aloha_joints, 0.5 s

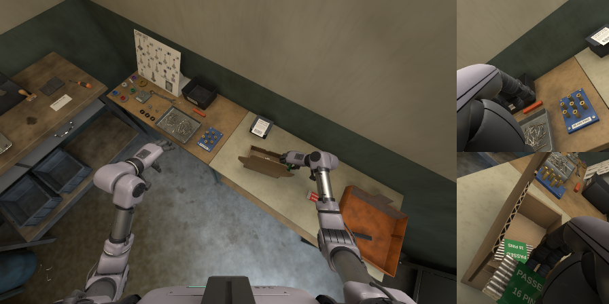R joints 8 22 82 56 -75 -69, 457 -332 99, 0 0 -100, 48 88 0, 42, tips 15 17 124, 23 75 125, 5 75 125, -13 75 122, -33 69 110. L joints -11 25 134 32 -71 -5, 429 271 309, 19 -8 -98, -89 41 -20, 96, tips 15 12 123, 26 -105 124, 5 -106 125, -16 -106 122, -40 -102 103. Torso joints 684. Base. Head 0 69. Camera 216 0 931, 36 0 -93, 0 -100 0
[-0.183, 0.428, 2.343, 0.559, -1.239, -0.087, 1.00, 0.015, 0.012, 0.123, 0.026, -0.105, 0.124, 0.005, -0.106, 0.125, -0.016, -0.106, 0.122, -0.040, -0.102, 0.103, 0.139, 0.384, 1.431, 0.974, -1.312, -1.196, 0.44, 0.015, 0.017, 0.124, 0.023, 0.075, 0.125, 0.005, 0.075, 0.125, -0.013, 0.075, 0.122, -0.033, 0.069, 0.110, 0.684, 0.000, 0.000, 0.000, 0.001, 1.200]

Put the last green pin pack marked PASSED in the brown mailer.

[-0.183, 0.429, 2.343, 0.562, -1.238, -0.086, 1.00, 0.015, 0.012, 0.123, 0.026, -0.105, 0.124, 0.005, -0.106, 0.125, -0.016, -0.106, 0.122, -0.040, -0.102, 0.103, 0.329, 0.208, 1.275, 0.841, -1.565, -1.501, 0.29, 0.018, 0.052, 0.113, 0.021, 0.055, 0.120, 0.005, 0.064, 0.122, -0.013, 0.070, 0.121, -0.033, 0.070, 0.110, 0.684, 0.000, 0.000, 0.000, 0.001, 1.200]
